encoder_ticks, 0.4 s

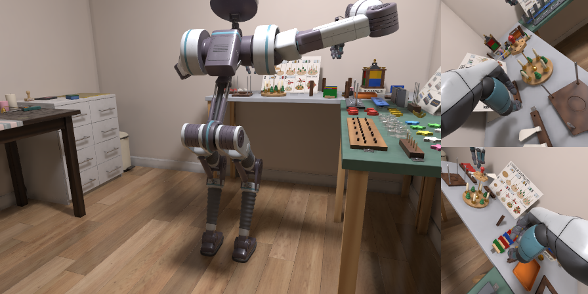R joints 84 107 -31 115 114 -64 -10, 552 -519 1058, 0 0 -100, 91 42 0, 24, tips 21 36 153, 34 80 154, 9 80 154. L joints 110 35 -54 91 95 -82 -37, 797 58 964, 11 -3 -99, -5 100 -4, 8, tips 21 -38 153, 23 -78 155, 9 -54 93. Torso joints 278. Base. Camera -1491 -496 1032, 91 32 -26, 33 -94 -2
2999,3261,1693,3359,3344,1320,1938,24,21,36,153,34,80,154,9,80,154,3304,2441,1436,3082,3129,1119,1623,8,21,-38,153,23,-78,155,9,-54,93,278,0,0,2048

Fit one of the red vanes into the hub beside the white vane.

2998,3261,1694,3359,3343,1319,1938,25,21,36,153,34,81,154,9,81,154,3246,2517,1456,3079,3121,1138,1512,8,21,-38,153,23,-78,155,9,-54,92,279,0,0,2048
